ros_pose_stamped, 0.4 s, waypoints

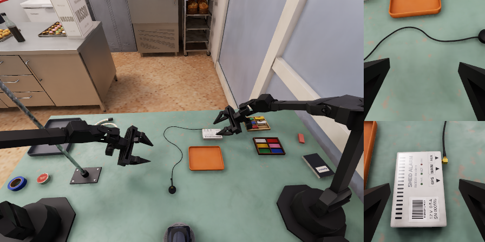R 441 -204 48, 2 69 -73, 100 0 2, 66. L 286 110 96, 3 -72 -70, -98 11 -15, 66. Head -3 47. Camera -80 -4 668, 68 -3 -73, -5 -100 0
right_pose: {position: {x: 0.4406, y: -0.2037, z: 0.0480}, orientation: {x: -0.654, y: -0.659, z: -0.269, w: 0.255}}
right_gripper: {position: 0.0660}
left_pose: {position: {x: 0.2863, y: 0.1102, z: 0.0964}, orientation: {x: 0.595, y: -0.704, z: 0.306, w: 0.239}}
left_gripper: {position: 0.0660}
head: {pan: -0.051, tilt: 0.819}

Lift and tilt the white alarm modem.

right_pose: {position: {x: 0.4338, y: -0.1968, z: 0.0335}, orientation: {x: -0.677, y: -0.665, z: -0.233, w: 0.214}}
left_pose: {position: {x: 0.2863, y: 0.1100, z: 0.0966}, orientation: {x: 0.595, y: -0.703, z: 0.306, w: 0.240}}
head: {pan: -0.053, tilt: 0.819}
